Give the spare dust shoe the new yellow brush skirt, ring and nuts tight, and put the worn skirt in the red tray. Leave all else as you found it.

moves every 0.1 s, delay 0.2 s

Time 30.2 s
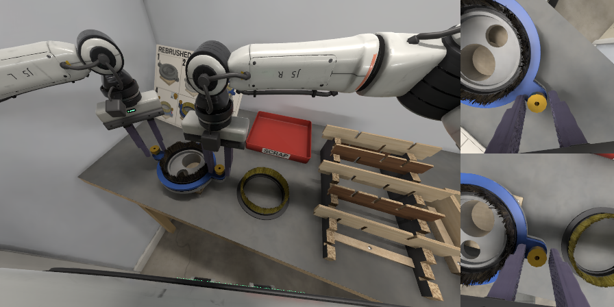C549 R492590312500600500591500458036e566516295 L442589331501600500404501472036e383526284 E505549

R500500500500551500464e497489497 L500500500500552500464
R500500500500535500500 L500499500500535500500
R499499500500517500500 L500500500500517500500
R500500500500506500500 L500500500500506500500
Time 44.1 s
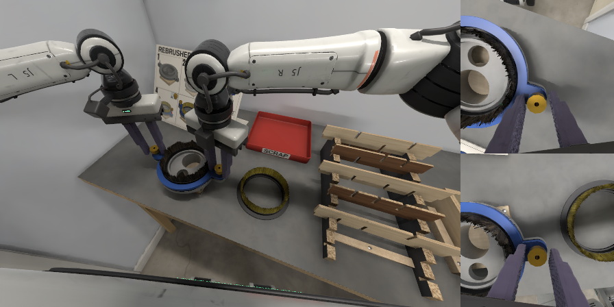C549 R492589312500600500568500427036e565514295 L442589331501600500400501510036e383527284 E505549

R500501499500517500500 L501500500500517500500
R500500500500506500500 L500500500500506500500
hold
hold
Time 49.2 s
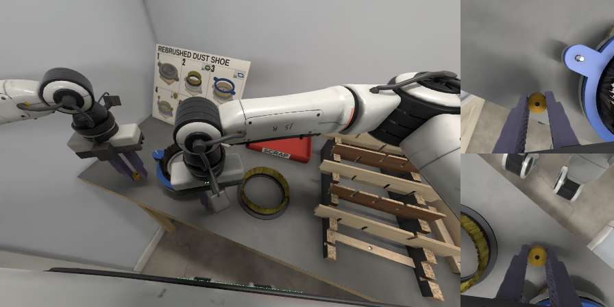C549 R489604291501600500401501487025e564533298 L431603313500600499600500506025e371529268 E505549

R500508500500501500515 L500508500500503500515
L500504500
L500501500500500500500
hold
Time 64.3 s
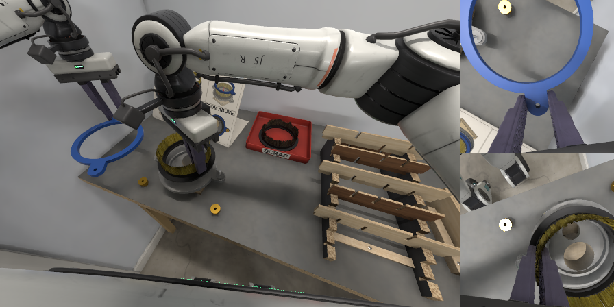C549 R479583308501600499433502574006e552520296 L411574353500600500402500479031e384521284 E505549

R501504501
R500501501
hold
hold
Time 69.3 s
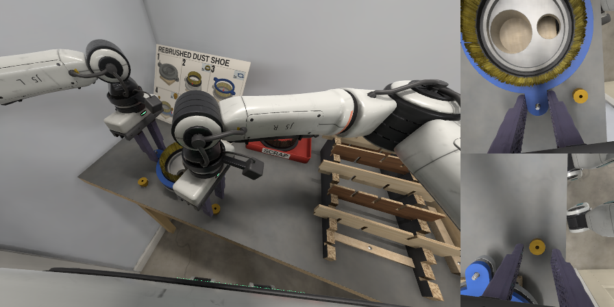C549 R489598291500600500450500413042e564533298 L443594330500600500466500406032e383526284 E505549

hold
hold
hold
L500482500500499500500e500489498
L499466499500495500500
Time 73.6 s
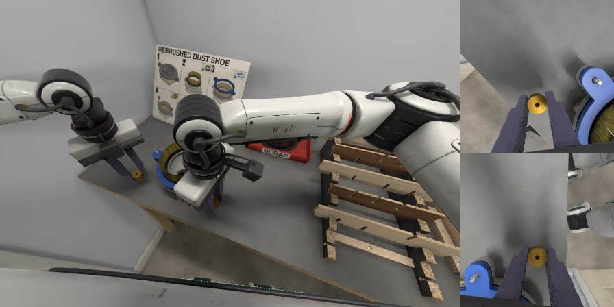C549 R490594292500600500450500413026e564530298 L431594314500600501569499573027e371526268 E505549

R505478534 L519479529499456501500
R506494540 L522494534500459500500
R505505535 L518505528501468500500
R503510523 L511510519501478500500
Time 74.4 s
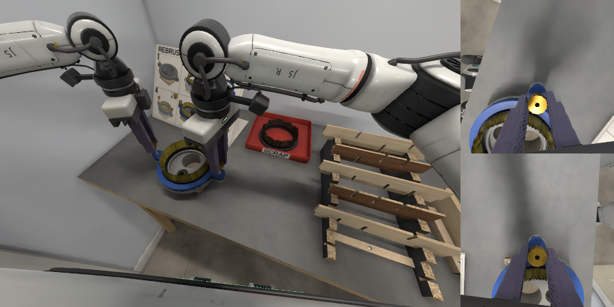C549 R492585312500600500450500413026e565527297 L442585331500600500480500598027e384519283 E505549

hold
hold
R500501500 L499501500
R500502500 L499502500
R500504500 L500504499
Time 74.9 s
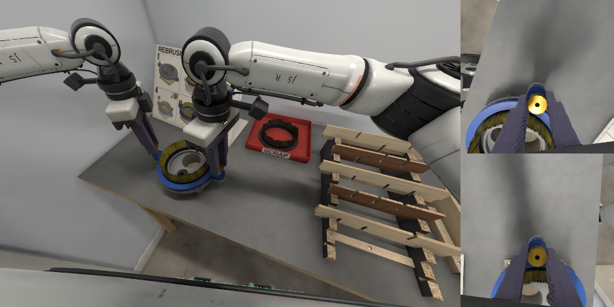C549 R492586312500600500450500413026e565528297 L442586331500600500480500598027e383519283 E505549

R500505500 L500505499
L500504500
R500501500
hold
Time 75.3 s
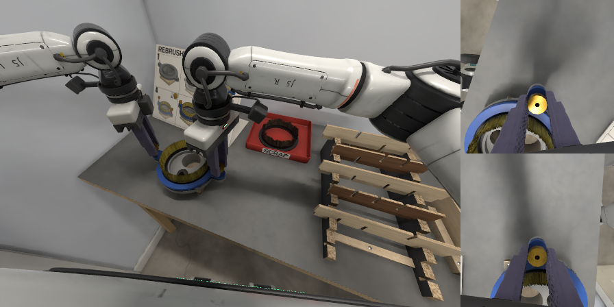C549 R492588312500600500450500413026e565529297 L442588330500600500480500598027e383520283 E505549

hold
R500503500 L500502500
R500505500500504500500 L500505500500504500500
R500504500500523500500 L500504500500523500500
R500501500500543501500 L500501500500543500500e500500500
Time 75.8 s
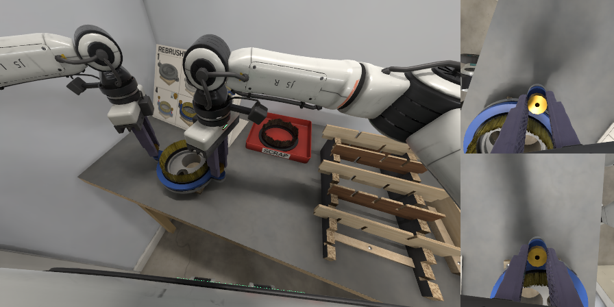C549 R492589312500600500448500415026e565529298 L442589330500600500483500598027e383520283 E505549

R500501500500553500500 L499501500500553500500
R500501500500555500500 L499501500500555500500
R500501500500554500500 L499501500500554500500
R500501500500554500500 L499501500500554500500e500501500
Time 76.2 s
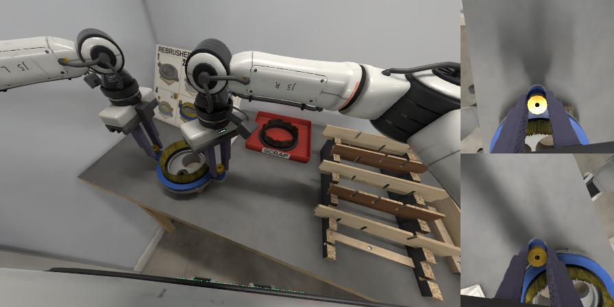C549 R492589312500600500407500462026e566529298 L442589331500600500545500589027e383521283 E505549

R500501500500555500500 L499501500500555500500
R500501500500555500500 L499501500500555500500
R499501500500554500500 L499501500500554500500
R499501500500554500500 L499501500500554500500
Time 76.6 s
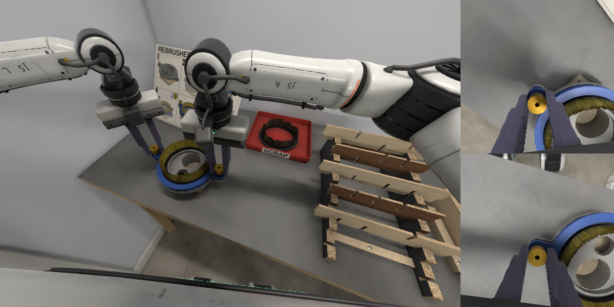C549 R492589312500600500415500552026e566527297 L442589331500600500599500517027e383522283 E505549

R499501500500555500500e500493499 L499501500500554500500e500499500
R499501500500555500500 L499501500500555500500
R499501500500554500500 L499501500500555500500
R499501500500554500500 L499501500500554500500
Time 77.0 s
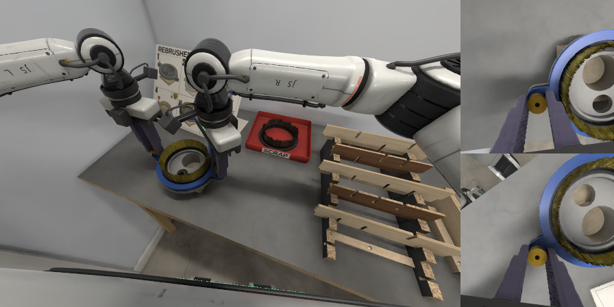C549 R492589312500600500482500598026e566525297 L442589331500600500579500438027e383523284 E505549

R499501500500555500500 L499501500500554500500
R499501500500555500500 L499501500500555500500e500500500
R499501500500554500500 L499501500500555500500
R499501500500554500500 L499501500500554500500
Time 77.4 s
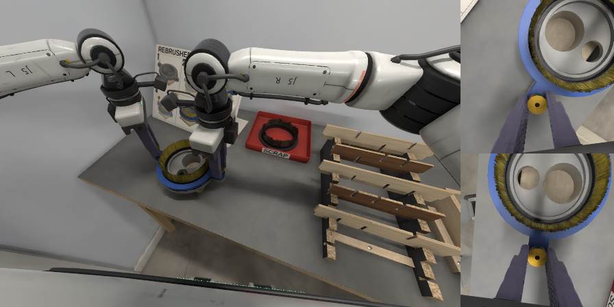C549 R492589312500600500552500585025e566523297 L442589331500600500518500402027e383524284 E505549

R499501500500555500500 L499501500500554500500
R500501501500555500500 L499501500500555500500
R500501501500554500500 L499501501500555500500e500500500
R500501500500554500500 L499501501500554500500
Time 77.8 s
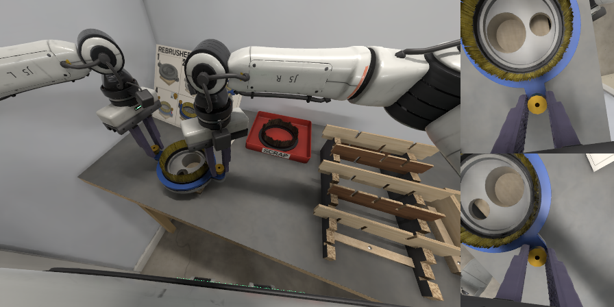C549 R492589312500600500600500508025e566521297 L442589330500600500431500428027e383526284 E505549

R500501500500555500500 L499501501500554500500
R500501500500555500500 L499501501500555500500
R500501500500555500500 L499501501500555500500e500500500
R500501500500551500511 L500501501500551500510
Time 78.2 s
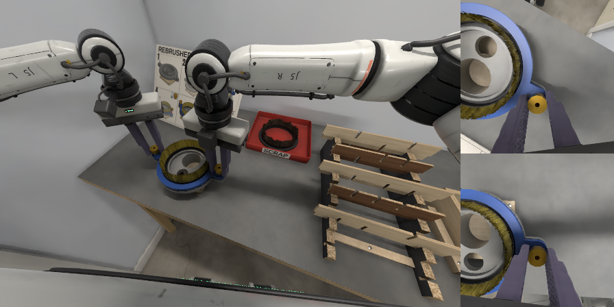C549 R492589312500600500580500440025e566519296 L442589330500600500400500493027e383526284 E505549

R500501500500535500500 L500501501500535500509
R500501500500517500500 L500501501500517500500
R500501500500506500500 L500501501500506500500
hold
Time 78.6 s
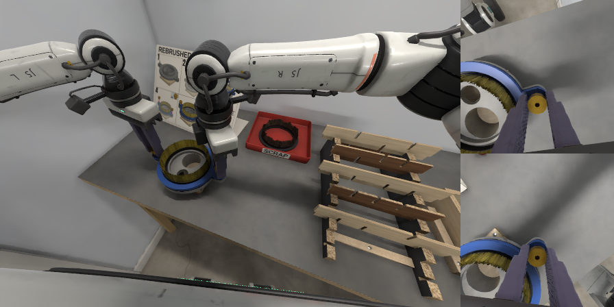C549 R492589312500600500529500404025e566517296 L442589331500600500415500553033e383527284 E505549

hold
hold
hold
R500500500500477500500 L500500500500477500500
R500500500500454500500 L500500500500454500500
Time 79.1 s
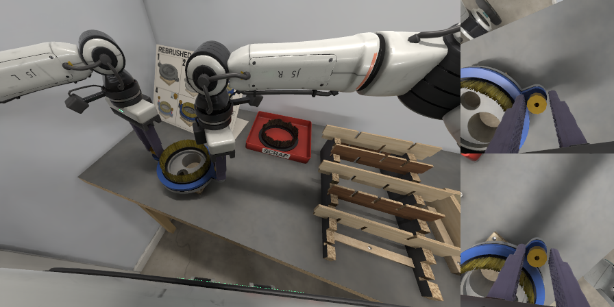C549 R492590312500600500526500403036e566517296 L442590331500600500417500555036e383527284 E505549

R500500501500446500500 L500500500500446500500e500495499
R500500500500445500500 L500500500500445500500
R500499500500445500500 L500499500500445500500
R500499500500446500500 L500500500500446500500
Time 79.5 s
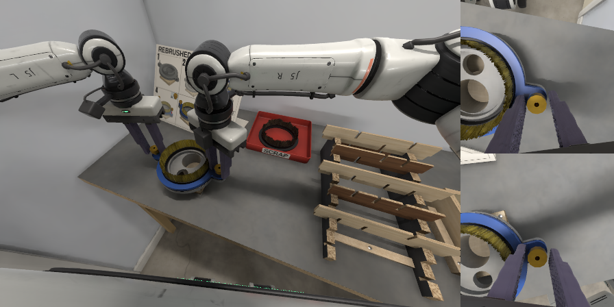C549 R492589312500600500591500458036e566520296 L442589331500600500404500472036e383525284 E505549

R500500500500446500500 L500500500500446500500
R500501500500445500500 L500500500500445500500
R500500500500445500500 L500500500500445500500e500495499
R500500500500446500500 L500500500500446500500
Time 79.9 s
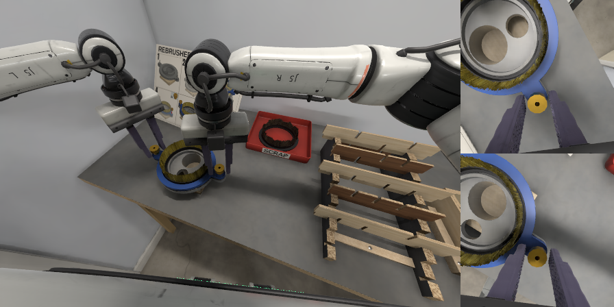C549 R492589312500600500596500529036e566522297 L442589331500600500447500415036e383525284 E505549

R500500500500446500500 L500499500501446500500
R500500500500445500500 L500500500500446500500
R500500500500445500500 L500500500500445500500
R500500500500446500500 L500500500500445500500e500495499
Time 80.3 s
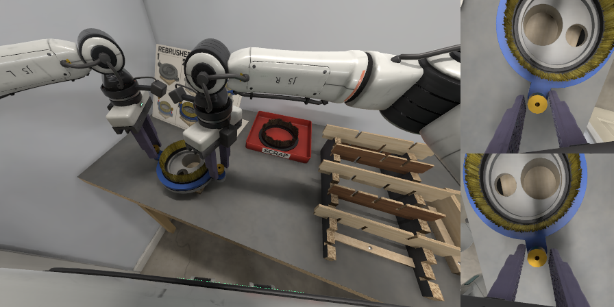C549 R492589312500600500542500591036e566524297 L442589331500600500527500404036e383524284 E505549

R500500500500446501500 L500500500500446500500
R500500500500446500500 L500499500501446500500
R500500500500446500500 L500500500500446500500
R500500500500445500500 L500500500500445500500
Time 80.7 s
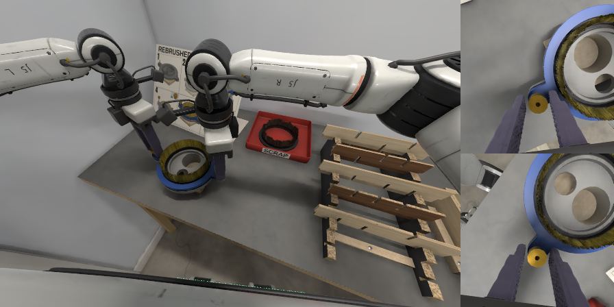C549 R492589312500600500462500592036e566526297 L442589331500600500590500456036e383523284 E505549

R500500500500445500500 L500500500500445500500e500495499
R500500500500446500500 L500500500500446500500
R500500500500446500500 L500500500500446500500
R500500500500445499500 L500500500500445500500
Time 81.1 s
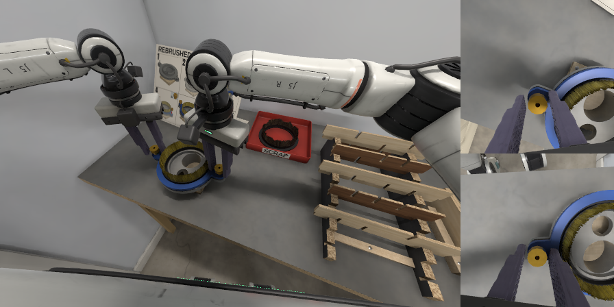C549 R492589312500600500406499533036e566528297 L442589331500600500593500537036e383521283 E505549

R500500500500445499500 L500500500500445500500
R500500500500446500500 L500500500500446500500e501496500
R500500500500446500500 L500500500500446500500
R500500500500449500464 L500499500500449500464
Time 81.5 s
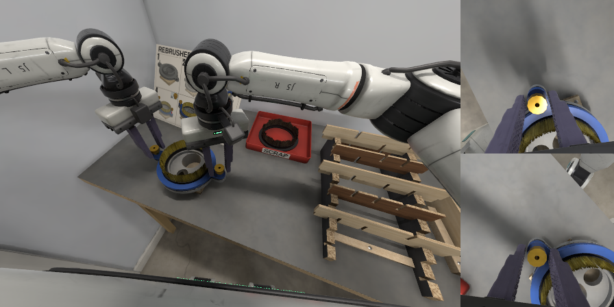C549 R492589312500600500412500452036e566529298 L442589331500600500535500594036e383521283 E505549

R500500500500465500500 L500500500500465500500
R500500500500483500500 L500500500500483500500
R500500500500494500500 L500500501500494500500
hold
